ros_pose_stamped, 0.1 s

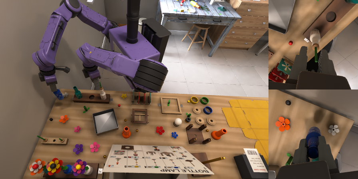R 550 -30 191, 22 1 -98, 3 -100 -1, 21. L 323 77 232, 0 0 -100, 3 -100 0, 24. Base. Camera 386 578 833, -32 -48 -81, -87 49 5
right_pose: {position: {x: 0.5498, y: -0.0301, z: 0.1907}, orientation: {x: -0.994, y: -0.013, z: -0.110, w: 0.004}}
right_gripper: {position: 0.0209}
left_pose: {position: {x: 0.3228, y: 0.0773, z: 0.2316}, orientation: {x: 1.000, y: 0.013, z: 0.000, w: 0.002}}
left_gripper: {position: 0.0240}
base: {forward: 0.0000, left: 0.0000, turn_left: 0.000}

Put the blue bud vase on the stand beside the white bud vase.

right_pose: {position: {x: 0.5033, y: -0.0276, z: 0.2506}, orientation: {x: -0.994, y: -0.013, z: -0.104, w: 0.002}}
right_gripper: {position: 0.0149}
left_pose: {position: {x: 0.3812, y: 0.1088, z: 0.2135}, orientation: {x: 1.000, y: 0.013, z: 0.000, w: 0.001}}
